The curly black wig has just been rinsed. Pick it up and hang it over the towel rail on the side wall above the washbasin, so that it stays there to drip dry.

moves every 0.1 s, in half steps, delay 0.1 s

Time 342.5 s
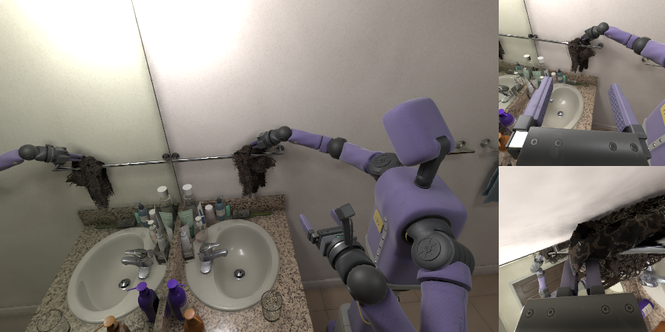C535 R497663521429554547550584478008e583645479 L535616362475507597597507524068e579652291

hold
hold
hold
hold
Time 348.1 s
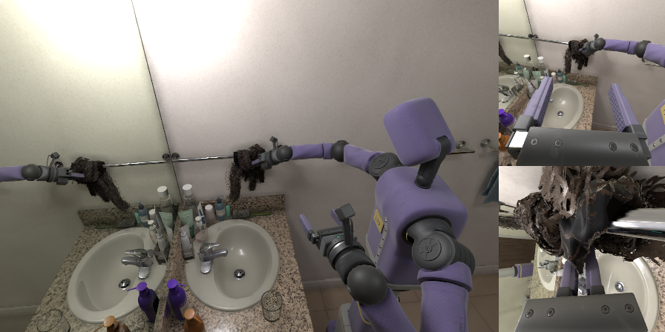C535 R498681509431557546572561533008e586649479 L535616362475507597597507524068e579652291

hold
hold
hold
hold
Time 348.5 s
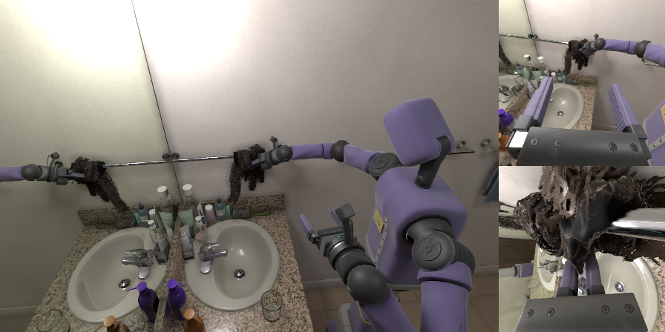C535 R498681509431557546572561533008e586649479 L535616362475507597597507524068e579652291

hold
hold
hold
hold
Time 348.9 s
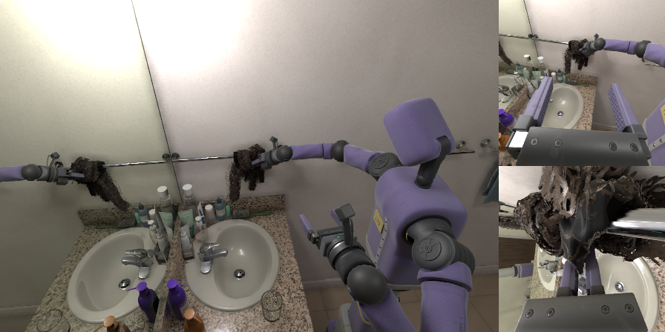C535 R498681509431557546572561533008e586649479 L535616362475507597597507524068e579652291

hold
hold
hold
hold
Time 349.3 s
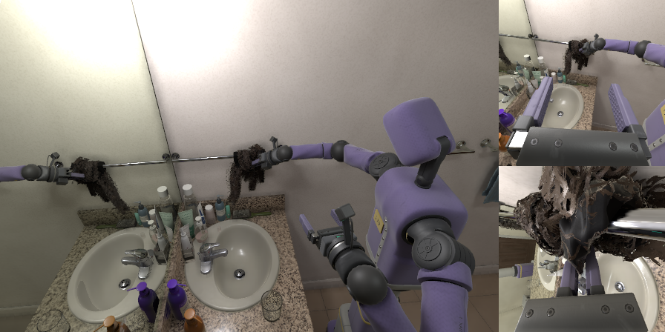C535 R498681509431557546572561533008e586649479 L535616362475507597597507524068e579652291

hold
hold
hold
hold
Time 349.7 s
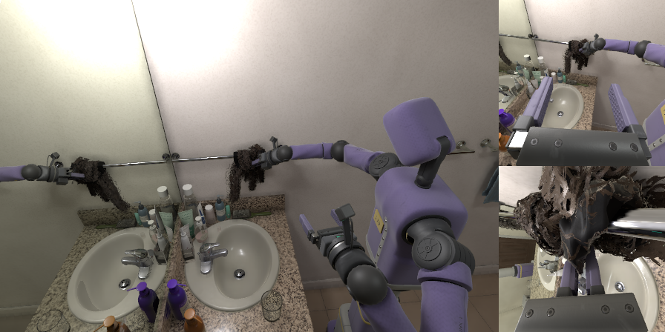C535 R498681509431557546572561533008e586649479 L535616362475507597597507524068e579652291

hold
hold
hold
hold
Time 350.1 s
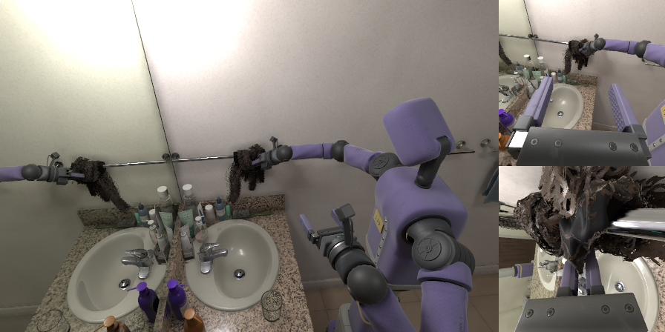C535 R498681509431557546572561533008e586649479 L535616362475507597597507524068e579652291

hold
hold
hold
hold
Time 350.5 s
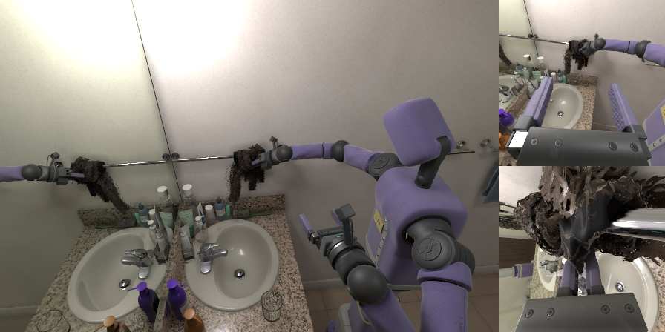C535 R498681509431557546572561533008e586649479 L535616362475507597597507524068e579652291

hold
hold
hold
hold
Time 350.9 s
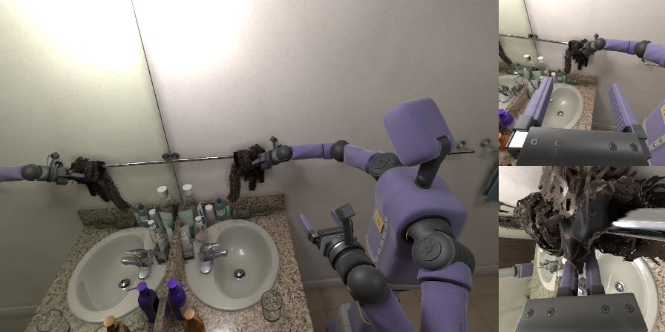C535 R498681509431557546572561533008e586649479 L535616362475507597597507524068e579652291

hold
hold
hold
hold
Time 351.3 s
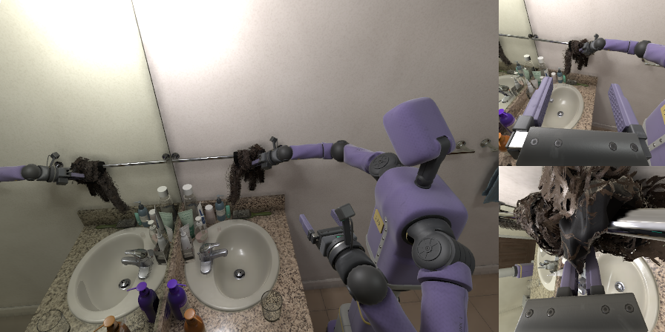C535 R498681509431557546572561533008e586649479 L535616362475507597597507524068e579652291

R502504500506496498500
R502510504512492493500
R502514506516490491500
R502516508516488491500
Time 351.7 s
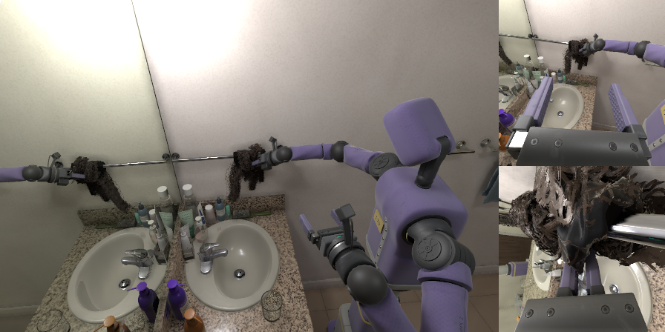C535 R498683510431556546573557539008e586649479 L535616362475507597597507524068e579652291

R502514508516490491500
R502512508514492493500
hold
R504502500
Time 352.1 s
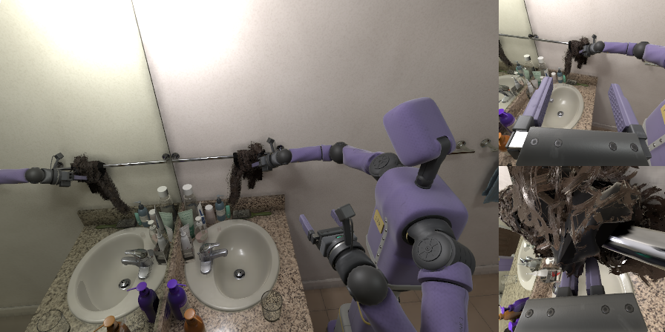C535 R498686512431555547572548550008e585650479 L535616362475507597597507524068e579652291

hold
hold
hold
hold
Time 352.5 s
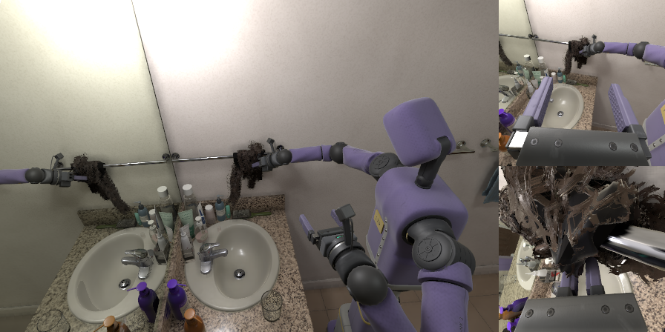C535 R498686512431555547572548550008e585650479 L535616362475507597597507524068e579652291

hold
hold
hold
hold
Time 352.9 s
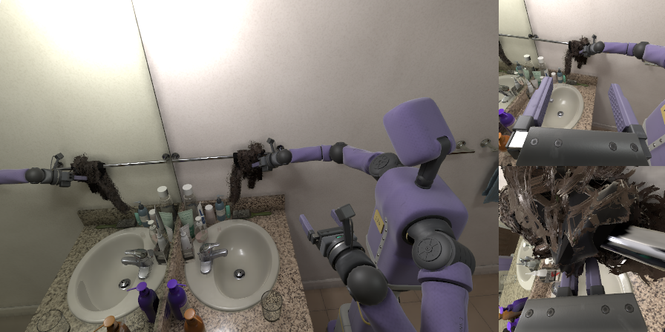C535 R498686512431555547572548550008e585650479 L535616362475507597597507524068e579652291

hold
hold
hold
hold
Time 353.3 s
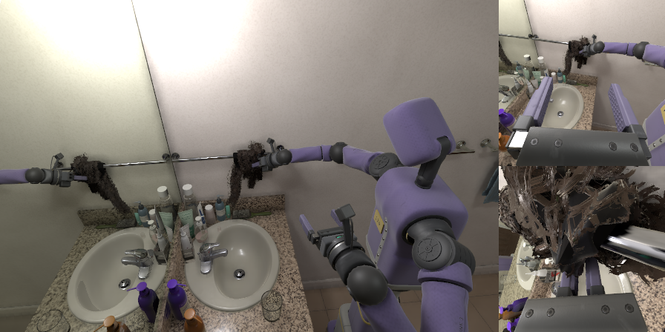C535 R498686512431555547572548550008e585650479 L535616362475507597597507524068e579652291

hold
hold
hold
hold
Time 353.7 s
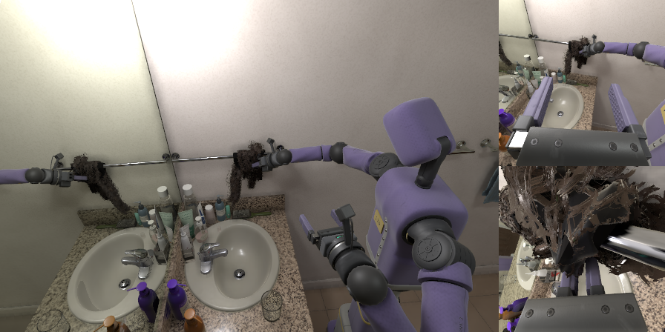C535 R498686512431555547572548550008e585650479 L535616362475507597597507524068e579652291

hold
hold
hold
hold
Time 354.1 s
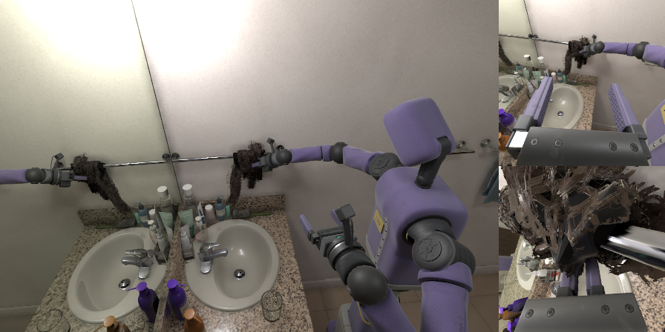C535 R498686512431555547572548550008e585650479 L535616362475507597597507524068e579652291

hold
R502494500
R502488502
R502484504
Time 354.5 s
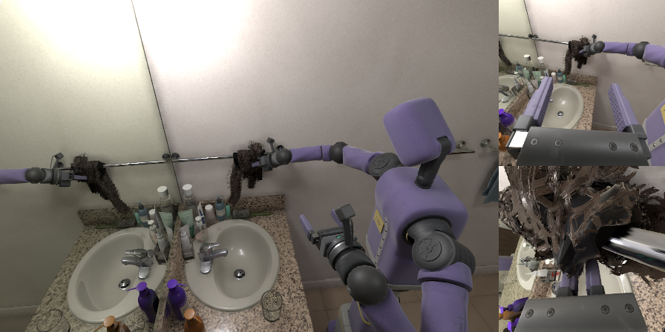C535 R498685512431555547572548550008e585650479 L535616362475507597597507524068e579652291

R504482502
R504488500
R504494500
R504496500
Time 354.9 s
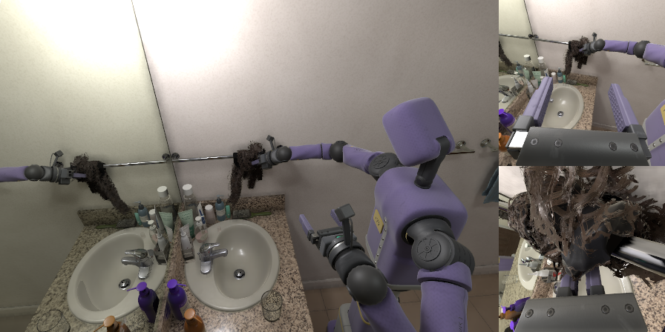C535 R498683513431555547572548550008e585649479 L535616362475507597597507524068e579652291

hold
hold
hold
hold
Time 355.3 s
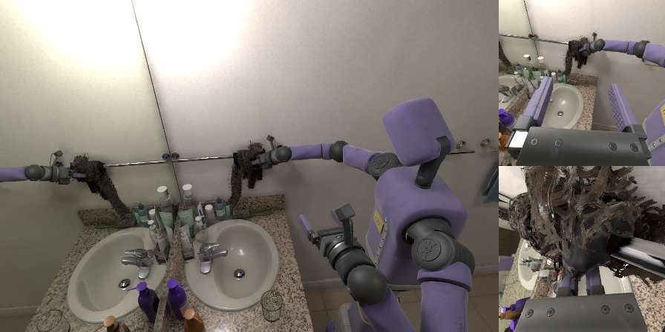C535 R498683513431555547572548550008e585649479 L535616362475507597597507524068e579652291

hold
hold
hold
hold
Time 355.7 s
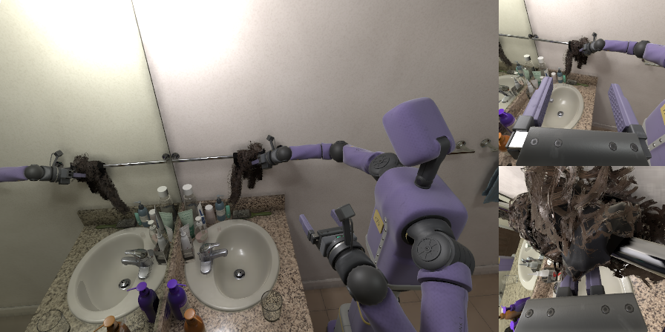C535 R498683513431555547572548550008e585649479 L535616362475507597597507524068e579652291

hold
hold
hold
hold
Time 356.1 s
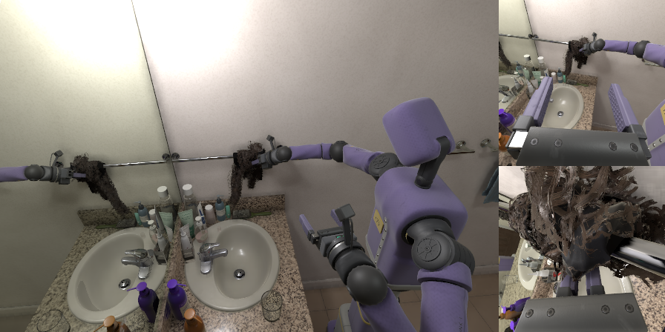C535 R498683513431555547572548550008e585649479 L535616362475507597597507524068e579652291

hold
hold
hold
hold
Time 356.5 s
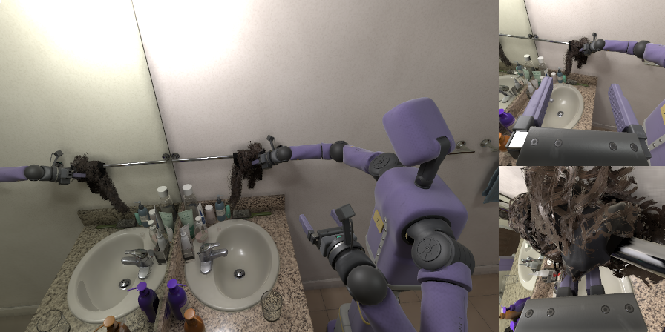C535 R498683513431555547572548550008e585649479 L535616362475507597597507524068e579652291

hold
hold
hold
hold
hold
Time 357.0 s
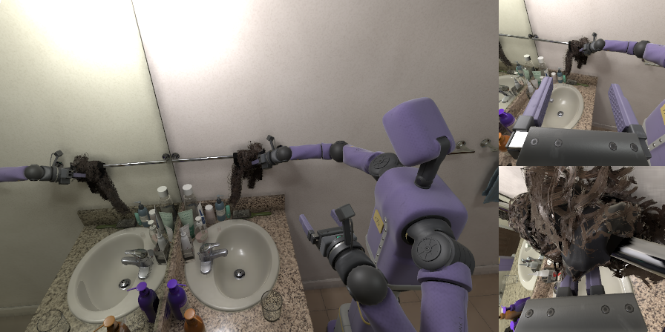C535 R498683513431555547572548550008e585649479 L535616362475507597597507524068e579652291

hold
hold
hold
hold
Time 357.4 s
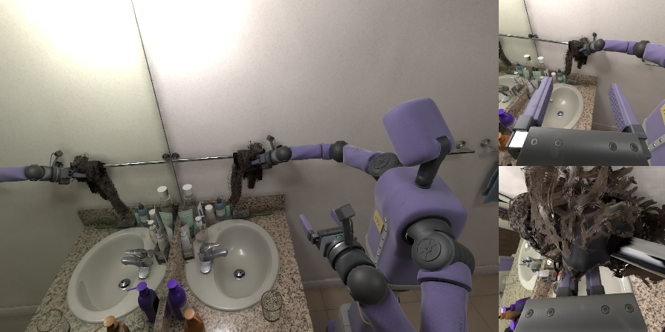C535 R498683513431555547572548550008e585649479 L535616362475507597597507524068e579652291

hold
hold
hold
hold
hold
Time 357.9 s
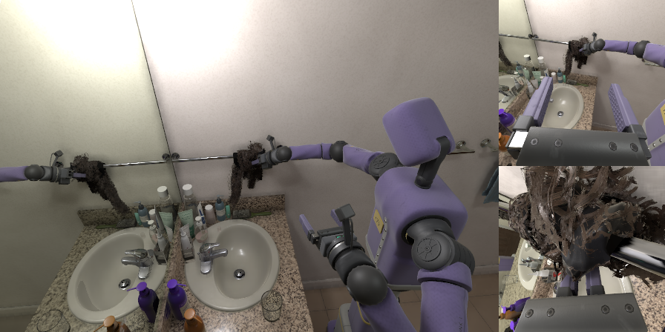C535 R498683513431555547572548550008e585649479 L535616362475507597597507524068e579652291

hold
hold
hold
hold
